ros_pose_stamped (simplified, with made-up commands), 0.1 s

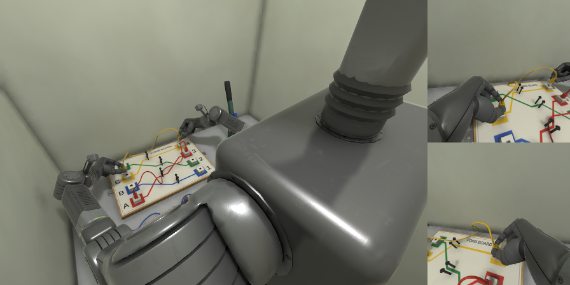R 650 -128 80, 7 73 -68, 99 -12 -3, 1, tips 16 35 125, 16 58 126, 7 45 63, -10 43 56, -22 42 51. L 613 173 77, -2 -74 -67, -99 9 -6, 1, tips 16 -36 124, 16 -59 125, 7 -45 63, -11 -43 56, -22 -42 51. Base. Camera -55 244 674, 60 -50 -63, -63 -78 1
right_pose: {position: {x: 0.6503, y: -0.1282, z: 0.0797}, orientation: {x: -0.690, y: -0.603, z: -0.290, w: 0.275}}
right_gripper: {position: 0.0011}
right_thumb: {thumb_x: 0.0162, thumb_y: 0.0353, thumb_z: 0.1245}
right_index: {index_x: 0.0158, index_y: 0.0580, index_z: 0.1255}
right_middle: {middle_x: 0.0068, middle_y: 0.0448, middle_z: 0.0630}
right_ring: {ring_x: -0.0100, ring_y: 0.0430, ring_z: 0.0558}
right_little: {little_x: -0.0222, little_y: 0.0422, little_z: 0.0511}
left_pose: {position: {x: 0.6129, y: 0.1730, z: 0.0774}, orientation: {x: 0.609, y: -0.683, z: 0.293, w: 0.277}}
left_gripper: {position: 0.0011}
left_thumb: {thumb_x: 0.0155, thumb_y: -0.0361, thumb_z: 0.1239}
left_index: {index_x: 0.0158, index_y: -0.0591, index_z: 0.1250}
left_middle: {middle_x: 0.0066, middle_y: -0.0453, middle_z: 0.0626}
left_ring: {ring_x: -0.0105, ring_y: -0.0426, ring_z: 0.0556}
left_little: {little_x: -0.0222, little_y: -0.0421, little_z: 0.0510}
base: {forward: 0.0000, left: 0.0000, turn_left: 0.000}

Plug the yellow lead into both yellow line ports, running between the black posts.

right_pose: {position: {x: 0.6510, y: -0.1278, z: 0.0720}, orientation: {x: -0.688, y: -0.603, z: -0.295, w: 0.275}}
right_gripper: {position: 0.0000}
right_thumb: {thumb_x: 0.0177, thumb_y: 0.0487, thumb_z: 0.1204}
right_index: {index_x: 0.0177, index_y: 0.0460, index_z: 0.1215}
right_middle: {middle_x: 0.0068, middle_y: 0.0448, middle_z: 0.0629}
right_ring: {ring_x: -0.0102, ring_y: 0.0432, ring_z: 0.0557}
right_little: {little_x: -0.0219, little_y: 0.0422, little_z: 0.0511}
left_pose: {position: {x: 0.6140, y: 0.1721, z: 0.0695}, orientation: {x: 0.605, y: -0.686, z: 0.297, w: 0.274}}
left_gripper: {position: 0.0002}
left_thumb: {thumb_x: 0.0167, thumb_y: -0.0473, thumb_z: 0.1201}
left_index: {index_x: 0.0178, index_y: -0.0461, index_z: 0.1210}
left_middle: {middle_x: 0.0065, middle_y: -0.0453, middle_z: 0.0626}
left_ring: {ring_x: -0.0107, ring_y: -0.0428, ring_z: 0.0553}
left_little: {little_x: -0.0218, little_y: -0.0422, little_z: 0.0511}
base: {forward: 0.0002, left: 0.0000, turn_left: 0.000}
